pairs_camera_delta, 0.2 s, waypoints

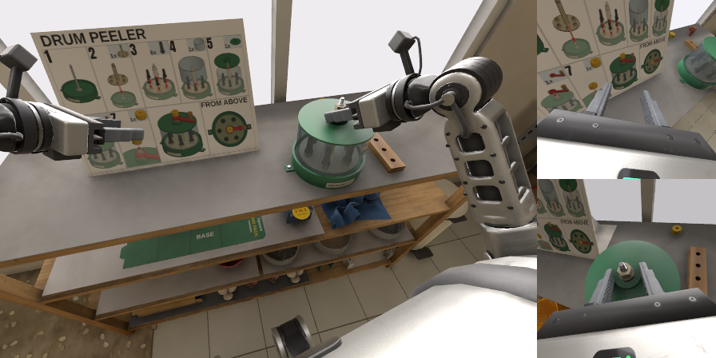R 148 -139 474, -50 -10 86, 79 -46 40, 44. L -266 -91 421, 38 -17 91, 89 35 -31, 52. Base. Head -23 49. Camera 415, 0 -65 -76

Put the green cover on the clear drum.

R: position x=-1 y=+1 z=+1 rotation rx=-0.5 ry=+0.4 rz=-0.3 grip=+22 | L: position x=+0 y=+0 z=+0 | base forward=+0 left=+0 turn_left=+0.0
